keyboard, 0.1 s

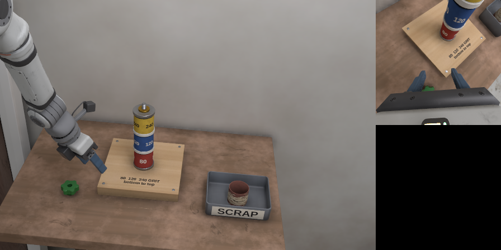R -205 832 967, 40 89 21, 73 -17 -66, 64. Camera 1695, 3 58 81, 100 -6 0

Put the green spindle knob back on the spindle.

> a9 f3 s4 k2 q2 j3
